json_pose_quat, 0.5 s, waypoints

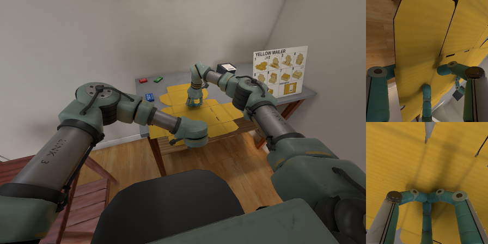R 689 -221 3, 14 1 -99, -98 11 -14, 0, tips 0 -7 133, 6 4 132, -7 4 132. L 470 -142 3, 59 -13 -80, 63 69 36, 44, tips 0 30 133, 26 -15 133, -26 -15 133. Base. Camera 101 -19 503, 67 -15 -73, -22 -97 0
{"right": {"position": [0.689, -0.221, 0.003], "rotation": [0.057, -0.667, 0.742, -0.041], "gripper": 0.000, "thumb": [0.000, -0.007, 0.133], "index": [0.006, 0.004, 0.132], "middle": [-0.007, 0.004, 0.132]}, "left": {"position": [0.470, -0.142, 0.003], "rotation": [0.312, 0.390, 0.864, 0.068], "gripper": 0.044, "thumb": [0.000, 0.030, 0.133], "index": [0.026, -0.015, 0.133], "middle": [-0.026, -0.015, 0.133]}, "base": [0.000, 0.000, 0.000]}

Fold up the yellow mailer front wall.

{"right": {"position": [0.704, -0.220, -0.004], "rotation": [0.056, -0.667, 0.742, -0.042], "gripper": 0.016, "thumb": [0.000, 0.010, 0.118], "index": [-0.016, -0.010, 0.109], "middle": [0.018, -0.010, 0.109]}, "left": {"position": [0.471, -0.142, 0.002], "gripper": 0.043, "thumb": [0.000, 0.030, 0.132], "index": [0.025, -0.014, 0.133], "middle": [-0.026, -0.015, 0.132]}}
